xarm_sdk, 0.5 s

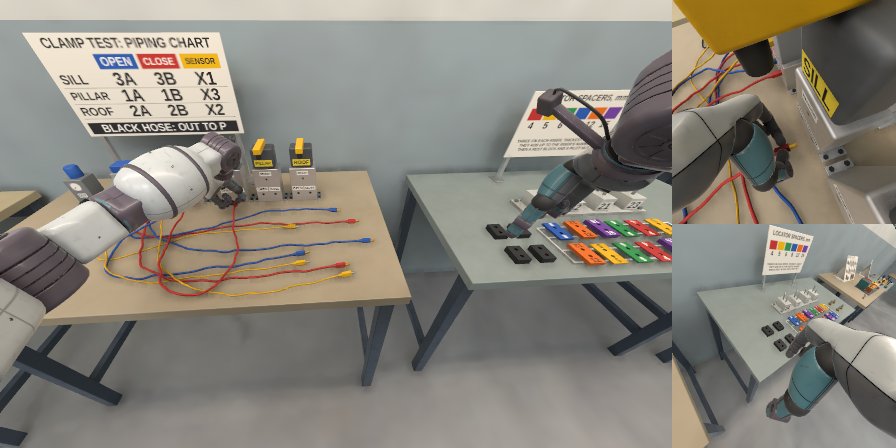R 540 -392 258, 14 17 -98, 50 -86 -7, 60, tips 22 3 153, 21 113 154, 9 54 92. L 959 311 32, 28 -32 -91, 1 -94 34, 0, tips 24 -42 134, 27 -70 136, 9 -56 81. Base. Head -4 40. Camera 226 -6 532, 76 -5 -64, -7 -100 0
right.set_servo_cartesian([539.9, -392.1, 258.2, -175.7, -11.9, 29.0])
right.set_gripper_position(431)
right.move_thumb(21.6, 2.5, 152.8)
right.move_index(21.4, 112.9, 154.5)
right.move_middle(9.0, 53.8, 92.3)
left.set_servo_cartesian([959.4, 310.9, 31.9, 159.6, -14.9, 6.1])
left.set_gripper_position(1)
left.move_thumb(24.3, -42.4, 133.6)
left.move_index(27.1, -70.2, 135.7)
left.move_middle(8.7, -55.6, 80.8)
base.move(0.0, 0.0, 0.0)
head.move(-4.0, 40.0)

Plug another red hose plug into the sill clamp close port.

right.set_servo_cartesian([540.2, -392.3, 257.4, -175.6, -11.9, 29.0])
right.set_gripper_position(434)
right.move_thumb(21.5, 2.6, 152.8)
right.move_index(21.4, 113.1, 154.5)
right.move_middle(9.0, 54.2, 91.9)
left.set_servo_cartesian([989.9, 310.0, 30.8, 159.7, -14.4, 6.1])
left.set_gripper_position(0)
left.move_thumb(24.5, -46.4, 131.8)
left.move_index(27.8, -65.8, 133.3)
left.move_middle(8.7, -55.6, 79.8)
base.move(0.0, 0.1, 0.0)
